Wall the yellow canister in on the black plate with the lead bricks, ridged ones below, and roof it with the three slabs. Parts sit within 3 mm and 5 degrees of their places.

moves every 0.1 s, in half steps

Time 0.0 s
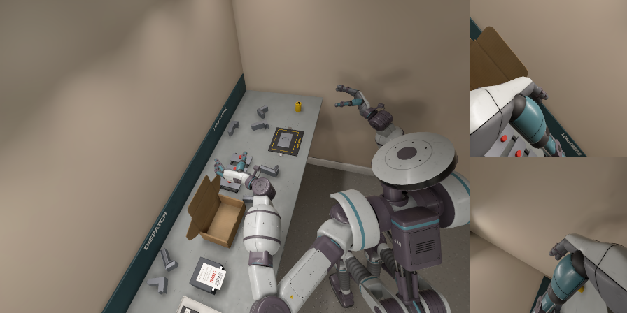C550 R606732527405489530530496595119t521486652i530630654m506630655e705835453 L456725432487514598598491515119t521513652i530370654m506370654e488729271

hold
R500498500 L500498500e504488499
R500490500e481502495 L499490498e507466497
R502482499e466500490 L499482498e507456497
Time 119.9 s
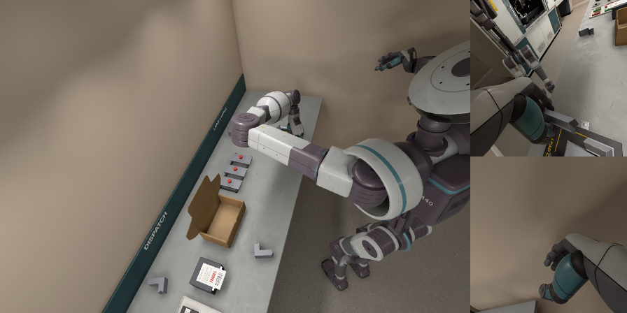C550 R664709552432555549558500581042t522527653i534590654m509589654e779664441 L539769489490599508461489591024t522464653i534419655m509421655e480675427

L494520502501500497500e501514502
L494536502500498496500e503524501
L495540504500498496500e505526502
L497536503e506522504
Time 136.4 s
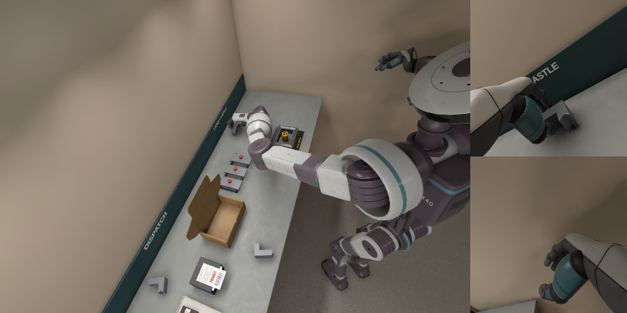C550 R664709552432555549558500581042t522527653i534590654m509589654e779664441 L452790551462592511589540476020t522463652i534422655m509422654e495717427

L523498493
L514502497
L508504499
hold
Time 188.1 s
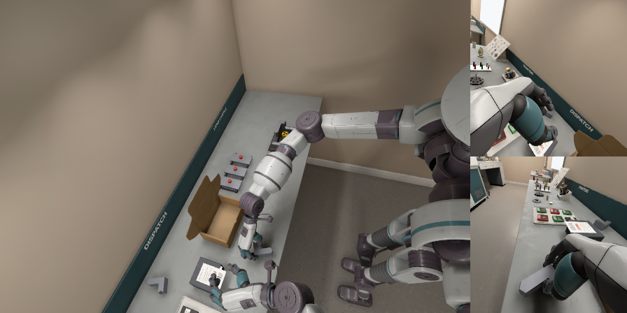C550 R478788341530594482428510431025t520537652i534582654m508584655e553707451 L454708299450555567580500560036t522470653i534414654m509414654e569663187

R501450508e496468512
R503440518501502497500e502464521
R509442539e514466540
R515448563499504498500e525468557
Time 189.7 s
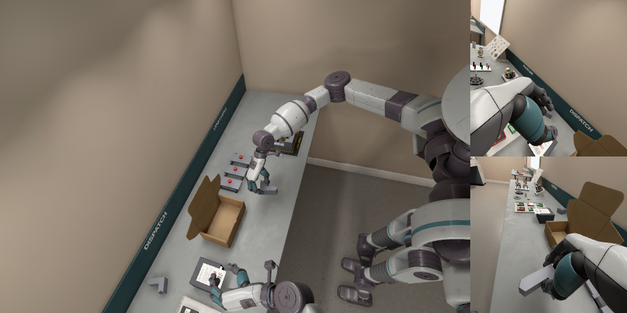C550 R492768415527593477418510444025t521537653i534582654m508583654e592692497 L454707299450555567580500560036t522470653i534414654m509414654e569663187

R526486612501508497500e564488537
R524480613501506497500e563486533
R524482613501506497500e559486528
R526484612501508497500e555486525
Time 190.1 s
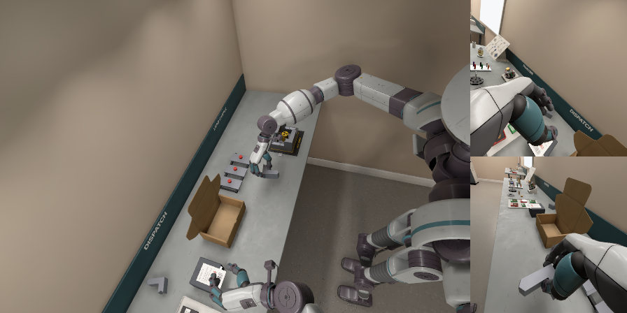C550 R496766436526594476415511448025t521537653i534582654m508583654e605690505 L454707299450554567580500560036t522470653i534414654m509414654e569663187

R524482613501508497500e555486523
R524480613499506498500e551486519
R526482612499506498500e547488516
R524482613501508497500e545488514
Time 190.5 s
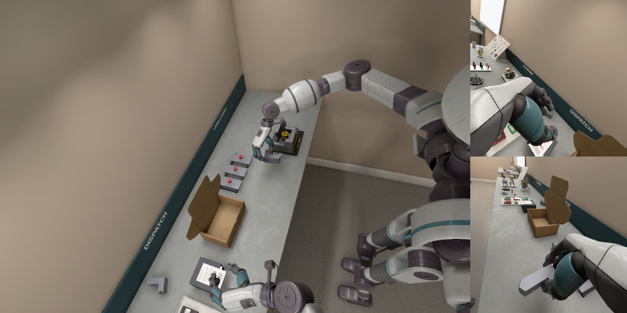C550 R501764463525593474412510453025t521537653i534582654m508583654e617688509 L454707299450554567580500560036t522470653i534414654m509414654e569663187

R524484613501508497500e538490513
R525484611501506497500e532490511
R523480605501506497500e529488508
R521480595501506497500e521490504
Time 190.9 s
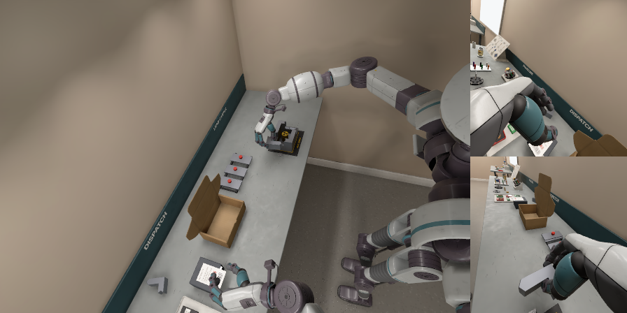C550 R506762485524593473410511458025t521537653i534582654m508583654e624687512 L454707300450555567580500560036t522470653i534414654m509414654e569663187

R518484583501506497500e517492504
R515486569t507530489i497484495e512494502
R513488553501502497500e505494502
R508486542502502499500e504494500
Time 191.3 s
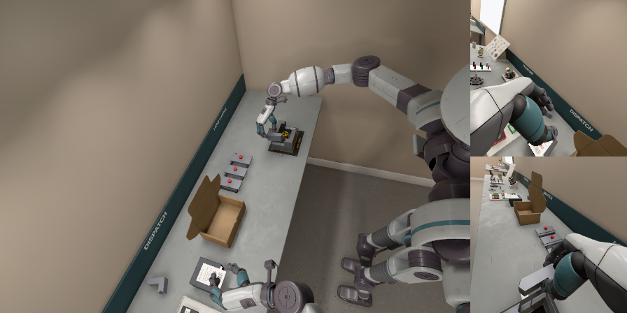C550 R508761499523593473409511460025t521537653i534582654m508583654e627687512 L454707300450555567580500560036t522470653i534414654m509414654e569663187

R505488524e502496499
Re500496500
R501492497499500498500
hold
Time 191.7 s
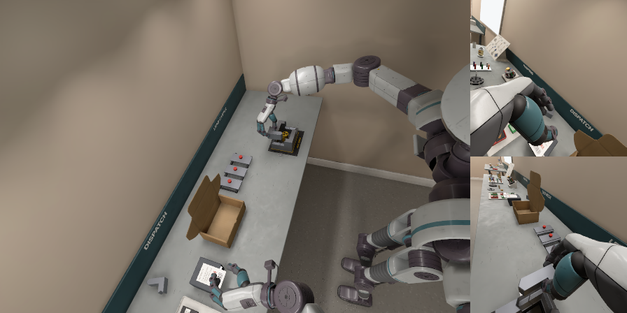C550 R509762501523593473409511461025t521537653i534582654m508583654e627687513 L454708299450555567580500560036t522470653i534414654m509414654e569663187

hold
hold
hold
hold
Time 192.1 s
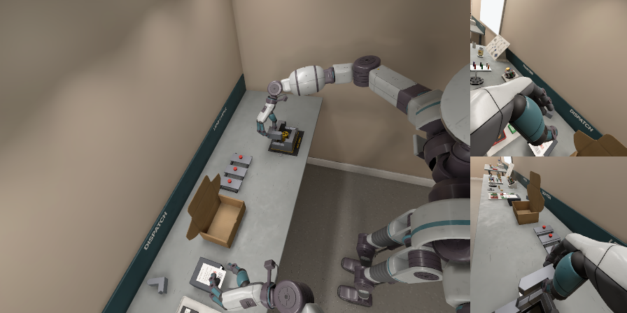C550 R509761501523594473409511461025t521537653i534582654m508583654e627687513 L454708300450555567580500560036t522470653i534414654m509414654e569663187

R500490500499500498500
hold
R500498500
R500510500502504499500
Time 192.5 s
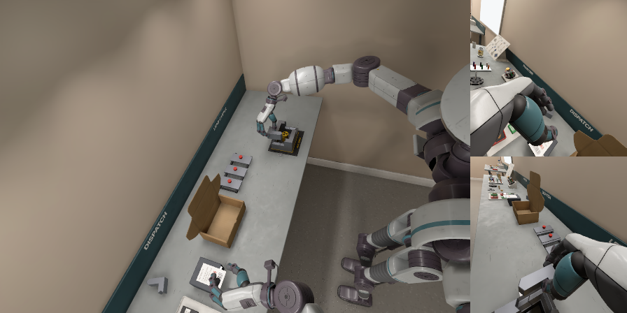C550 R509762502523593473409511461025t521537653i534582654m508583654e627687512 L454707300450555567580500560036t522470653i534414654m509414654e569663187

R501524502504506499500
R501530502504506499500e499506498
R501530502e495506498
R500526500e495508498
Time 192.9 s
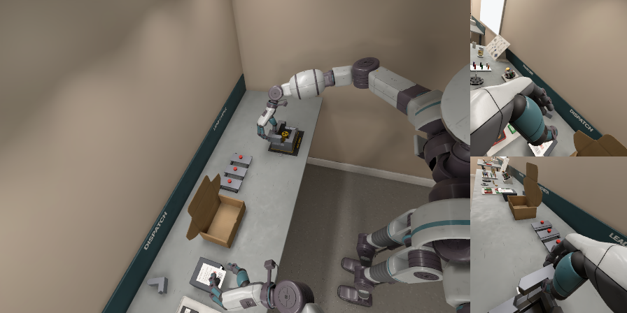C550 R509769502522594474407512464025t522537653i534582654m508583654e627689512 L454707300450555567580500560036t522470653i534414654m509414654e569663187

R502524499e495510498
R502516499e495508498
R504506500e499502498
R512502504e506498500
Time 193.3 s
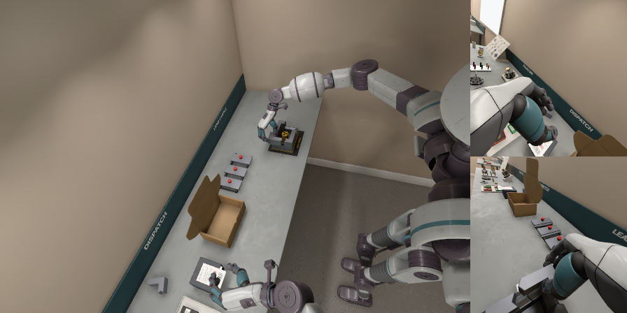C550 R509775502522594474407512464025t522537653i534582654m508583654e627691512 L454707300450555567580500560036t522470653i534414654m509414654e569663187

R517502506e512498502
R517500506e514498503
R514498503e510498503
R510498504t505530489i497483494m501484493e507498501
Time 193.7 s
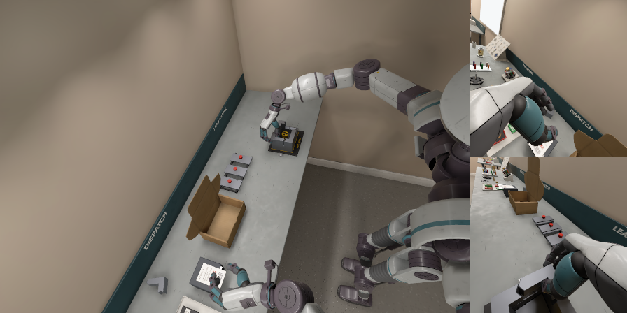C550 R513777504522594474407512464025t522537653i534582654m508583654e629691512 L454707300450555567580500560036t522470653i534414654m509414654e569663187

R508500503e502500499
R504502500e499502498
R502502499e497502499
R502506499e497502499
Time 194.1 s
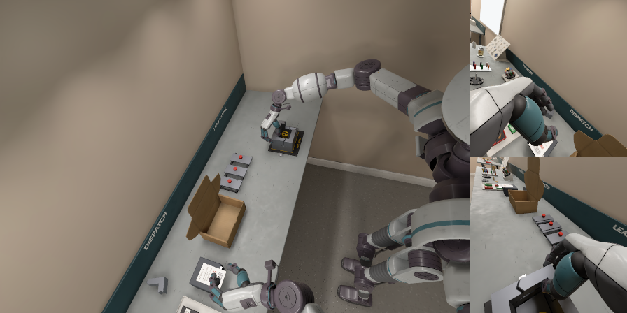C550 R513778504522594474407511464025t522537653i534582654m508582654e630692512 L455707299450555567580500560036t522470653i534414654m509414654e569663187

R502508499e497502499
R501506497e497502499
Re497502499
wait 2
R498494501499500498500
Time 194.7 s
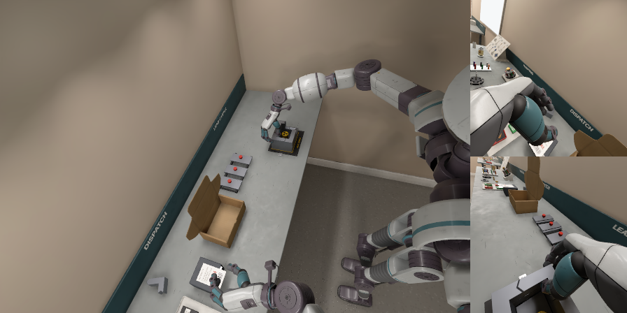C550 R514778504521594474407511464025t522536653i534581654m509582654e630692512 L455708299450555567580500560036t522470653i534414654m509414654e568663187

hold
hold
R498494501
hold
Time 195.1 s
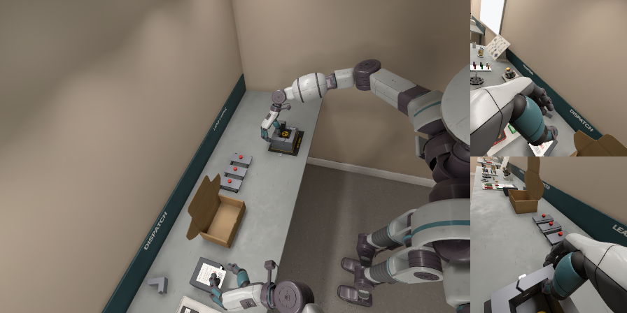C550 R513778504522594474407511464025t522536653i534581654m509582654e630692512 L455707299450555567580500560036t522470653i534414654m509414654e569663187

R500492500
hold
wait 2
R500490500
hold
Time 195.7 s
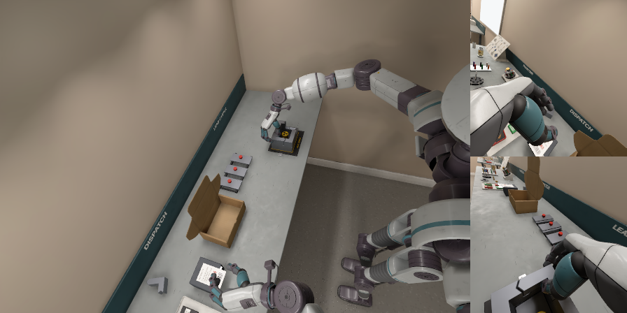C550 R513778504522594474407512464025t522536653i534581654m509582654e630692512 L454707299450555567580500560036t522470653i534414654m509414654e569663187

hold
R500492500
R502500499500500500500t503528490i497485495m500486494
Rt501513497i498493498m500494498
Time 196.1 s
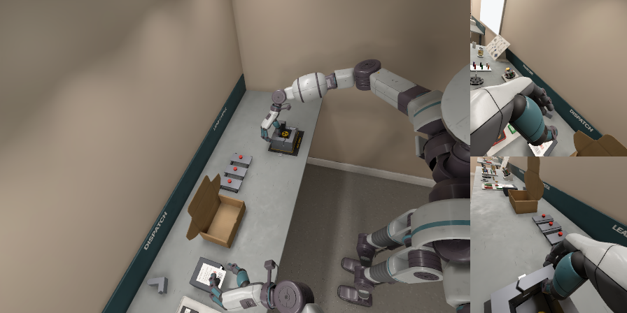C550 R513778504521594474407511464025t522536653i534581654m509582654e630692512 L454707299450555567580500560036t522470653i534414654m509414654e569663187

Rt500501500i500501500m500501500
Rt500499500
Ri500501500m500501500
Rt501500499i500501500m500501500
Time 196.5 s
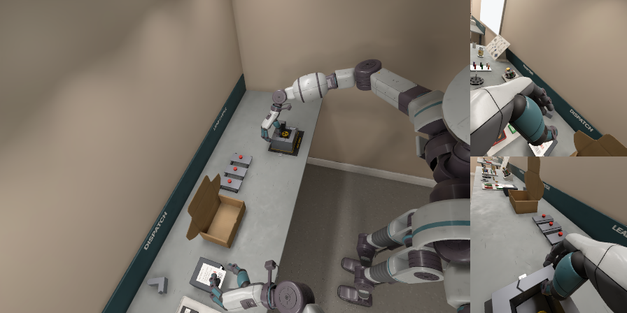C550 R514778504521594474407511464029t521533653i534583654m508583654e630692512 L455707299450555567580500560036t522470653i534414654m509414654e569663187

Rt501499499i500502500m500503500
Rt500495500i500506500m500506500
Rt500493500i499508500
Rt500493500i499505500
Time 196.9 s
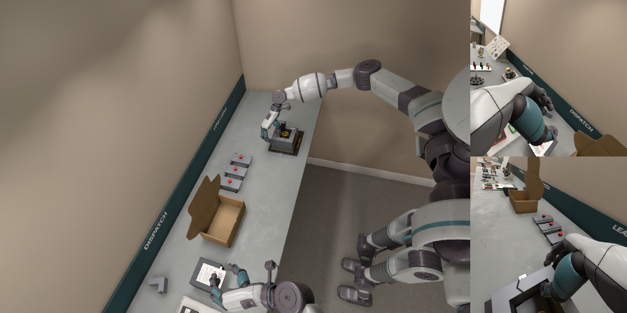C550 R514778504522594474407511464039t522529653i534589654m508588654e630692512 L455708299450555567580500560036t522470653i534414654m509414654e569663187

Rt500497500i500501500
R499494498m501500501
R501486497
R501468497
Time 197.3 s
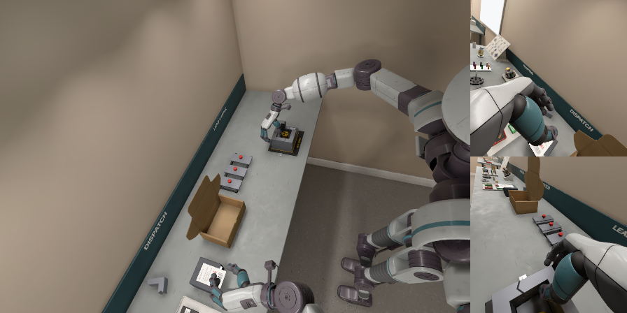C550 R514777504522594474407511464043t522526653i534590654m509589655e630692512 L455708299450555567580500560036t522470653i534414654m509414654e569663187

R501450497
R496444510
R490452528
R487468538499500498500
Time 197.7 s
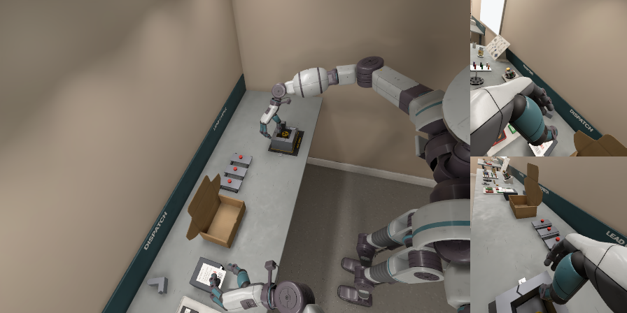C550 R513767506521594474407511464043t522526653i534590654m509589655e631688513 L455707299450554567580500560036t522470653i534414654m509414654e569663187

R485484538
R490496528
hold
hold
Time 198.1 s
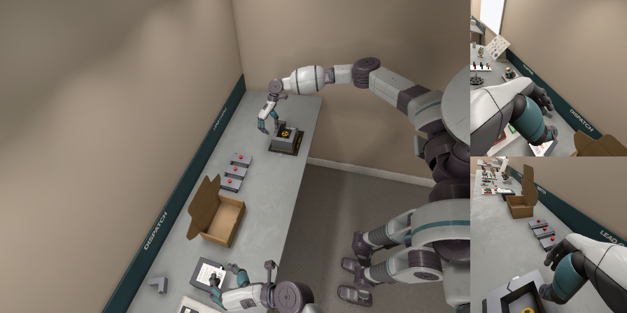C550 R511765512522594474407512464043t522526653i534590654m509589655e628689512 L454708299450555567580500560036t522470653i534414654m509414654e569663187

R500496500
R500498500
B502502497
B508508491
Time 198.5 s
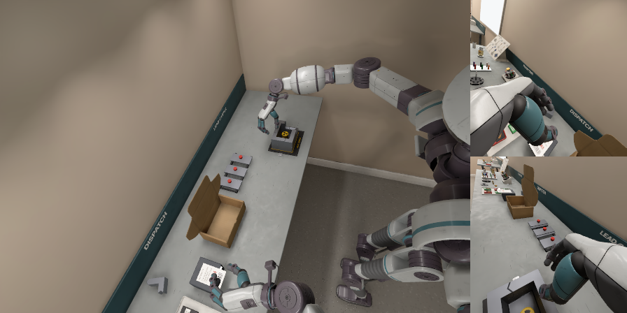C550 R511765512522594474407512464043t522526653i534590654m509589655e628689512 L455707300450554567580500560036t522470653i534414654m509414654e568663187

B516515482
B523521474
B529527468
L491506499500500500500 B534531463
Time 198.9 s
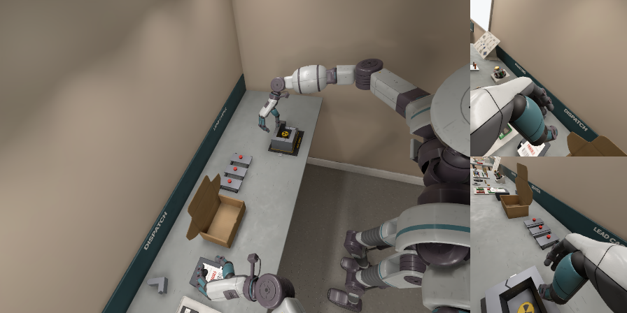C550 R512765515520594473405512470043t522526653i534590654m509589655e628689508 L444707306453554570583500556036t522470653i534414654m509414654e546663188

B537533459
B538533458
L501498502 B536533459
B534530463
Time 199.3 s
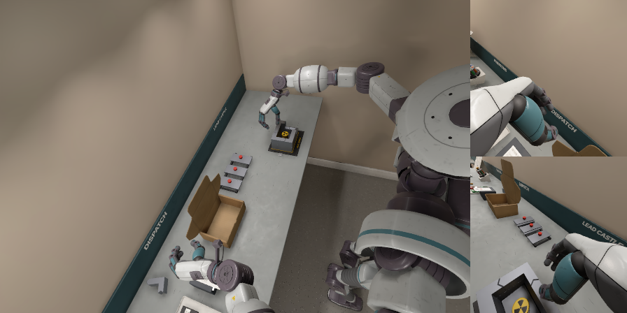C550 R513765522517594470402512482043t522526653i534590654m509589655e628689501 L417708324463555575590500544036t522470653i534414654m509414654e508663192

B529527467
B523522474
B516515481
B509508490
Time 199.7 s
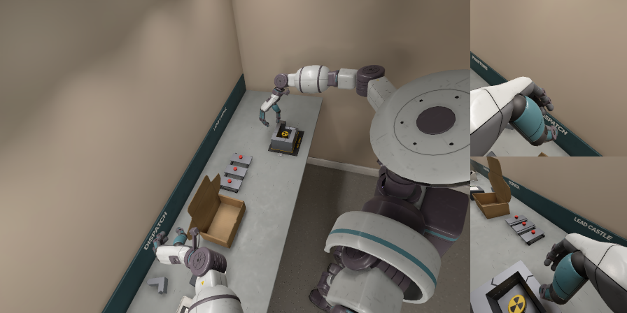C550 R513765526515594469401512490043t522526653i534590654m509589655e627689496 L402708336469555578593500537036t522470653i534414654m509414654e483663198

hold
hold
hold
hold
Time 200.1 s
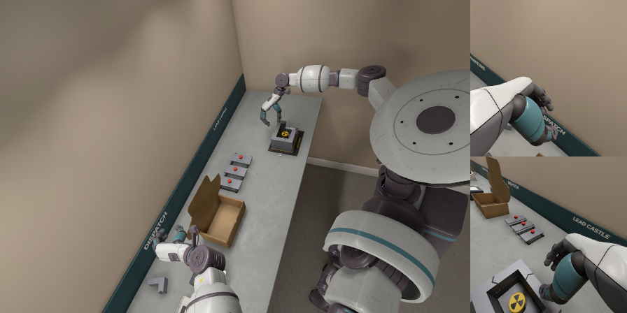C550 R515765527514594469401512491043t522526653i534590654m509589655e627688495 L403707338469554578593500536036t522470653i534414654m509414654e482663198

hold
hold
hold
hold
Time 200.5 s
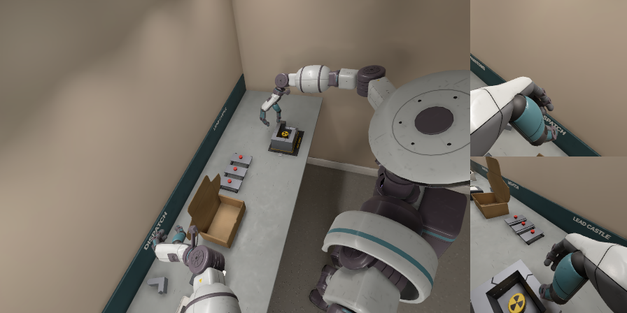C550 R514765527514594469401512491043t522526653i534590654m509589655e627689495 L402708337469554578593500536036t522470653i534414654m509414654e482663198

hold
hold
R500484500496510501500 L490512496495510498500t500502500i500498500m500498500
R503470501492520501500 L480524493490520496500t500505500i500495500m500495500
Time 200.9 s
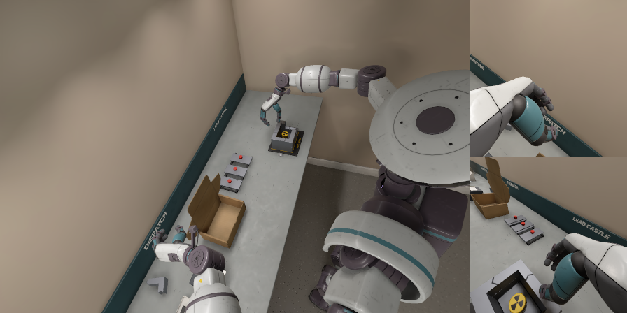C550 R514764527513594468401512493043t522526653i534590654m509589655e628688495 L402708337471556578594500534036t522470653i534414654m509414655e482663198

R506460500488530503500 L475528491487528494500t500506500i500494500m500494500
R509462496486534503500 L475528491485532495500
R511460496487536505500 L475526491484534498500
R511460496487538505500 L475524491484536498500
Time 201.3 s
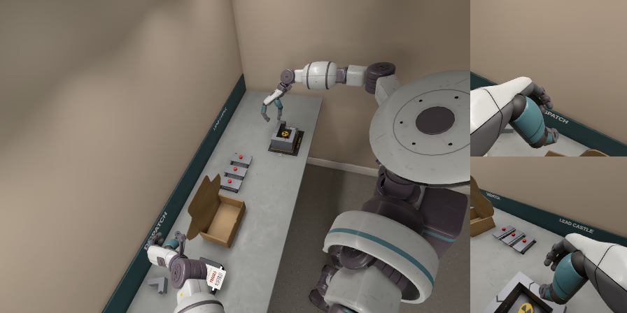C550 R515756526503591458402510515043t522526653i534590654m509589655e637685495 L398715336490564576599499513048t522476653i534408654m509408655e483661198

R511462496487538505500 L475526493484536498500
R512464493488536507500 L474526493484534498500
R512464493488534509500 L476524494483534500500
R514464492488536509500e559476485 L476524494484534502500
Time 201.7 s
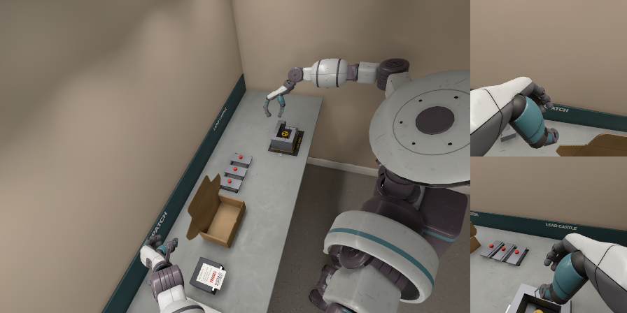C550 R517748524487586452409508540043t522526653i534590654m509589655e649682493 L393720334510573568599498488048t522476653i534408654m509408655e480665200

R515462490488536509500e559472485 L478526494482534503500
R516462487489536511500 L479528496482536503500
R516466487489538511500 L479530496483536505500
R514460488490538513500 L477524496483536507500e475560529
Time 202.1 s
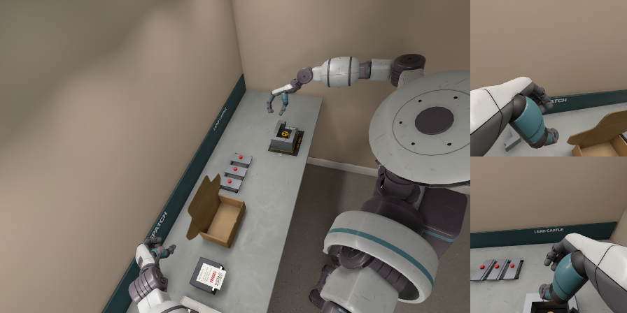C550 R520740522468581451422507562043t522526653i534590654m509589655e662677489 L389726332523581554593497464048t522476653i534408654m509408655e474675205

R516460487493538514500 L479526496483536507500
R518466486493538514500 L480530497483536507500
R519466484493536514500 L480528497484536509500
R517466483493536514500 L480528497485536510500
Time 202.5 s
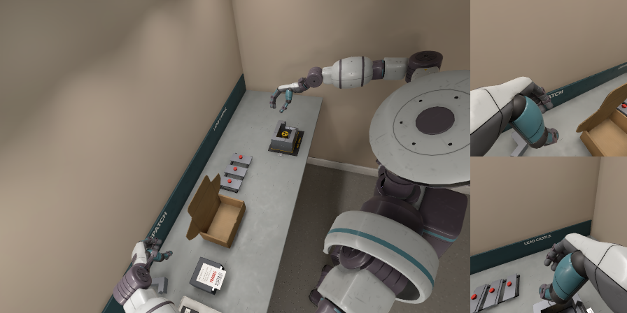C550 R522732520448575459441504581043t522526653i534590654m509589655e673673484 L385732330531588537581496441048t522476653i534408654m509408655e469687212

R517466483493536514500 L480528497485536510500
R517466483494536513500 L480526497486534512500
R517466483497538514500 L481528497487534512500
R516466481497538514500 L483528494488534513500
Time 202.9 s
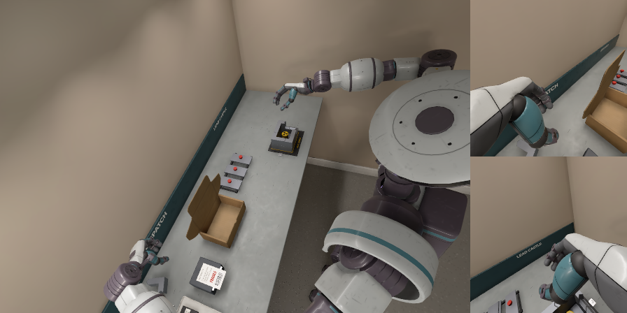C550 R525724517432568472464503593043t522526653i534590654m509589655e682670480 L381738329531593520564496423048t522476653i534408654m509408655e463696221

R516466481497538514500 L483528494488536513500
R514464481500538515500 L483528494488536513500
R514466481500536515500 L481528497489536515500
R514466481502534514500 L481528497491536516500
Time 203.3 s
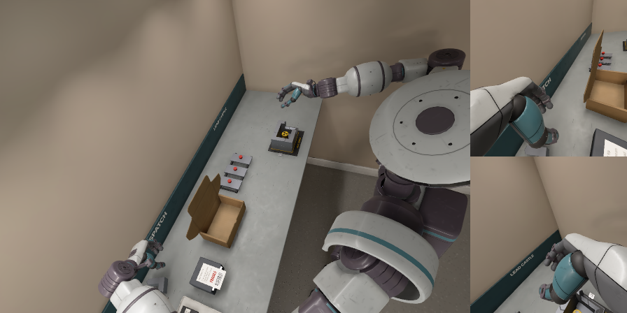C550 R528717513420560492491501600043t522526653i534590654m509589655e686669477 L377745327525597505543494410048t522476653i534408654m509408655e459701229

R514466481503530512500 L483526496491536516500
R512466482501522508500 L484530493493534516500
R508476488500514504500 L484530493494534517500
R505490496 L484528493496536517500
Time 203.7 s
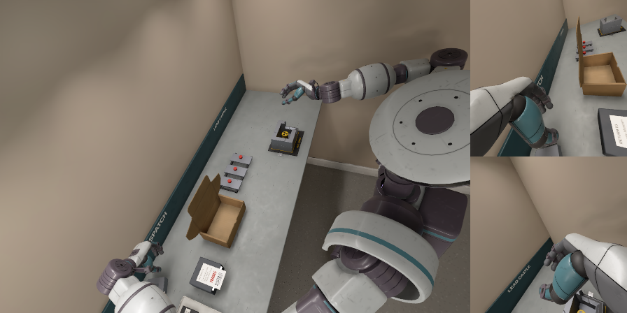C550 R531710511416555506508500600043t522526653i534590654m509589655e687669476 L373751325513599496519494402048t522476653i534408654m509408655e457704235

L484528493496536517500
L484528493496536517500e493504516
L484530493499534518500
L484528491500534517500
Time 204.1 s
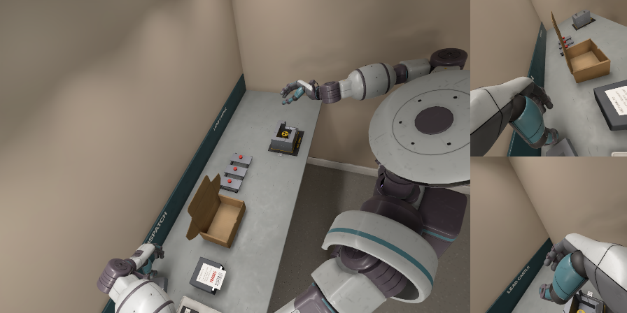C550 R531710511417555507508500600043t522526653i534590654m509589655e687669476 L369757324499600492494492400048t522476653i534408654m509408655e455706238

L485528489500536517500
L485530489501536519500
L483530490503536518500
L484530491505536517500
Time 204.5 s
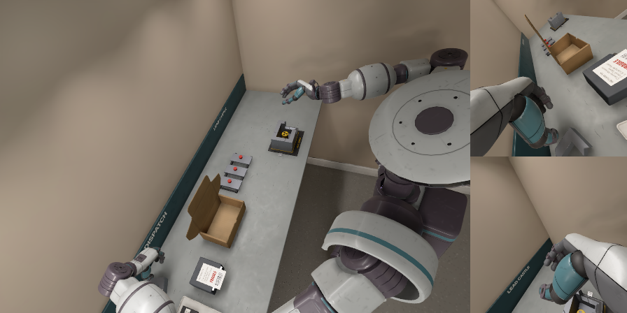C550 R531709511417555507508500600043t522526653i534590654m509589655e687669476 L365763321484599496470491405048t522476653i534408654m509408655e455708241

L483530490506534515500
L484532487506534515500
L482532488506534515500
L482532488508532514500
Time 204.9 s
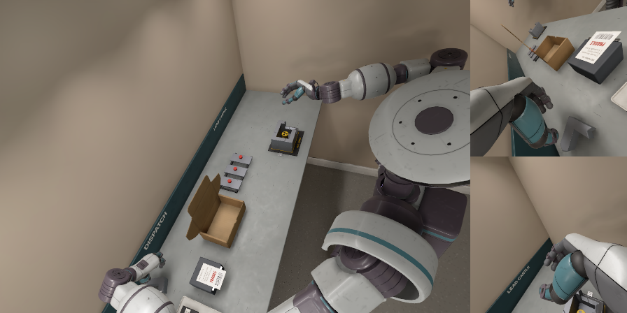C550 R531709511417555507508500600043t522526653i534590654m509589655e687669476 L361769319473596506448490415048t522476653i534408654m509408655e455711243

L480532489507526512500
L480532489504520509500
L487522494502514506500
hold
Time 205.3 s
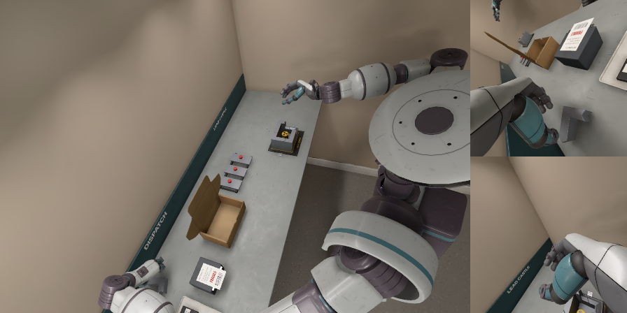C550 R531710511417555507508500600043t522526653i534590654m509589655e687669476 L357775318468594515436490424048t522476653i534408654m509408655e454713247

L497500499
hold
hold
hold
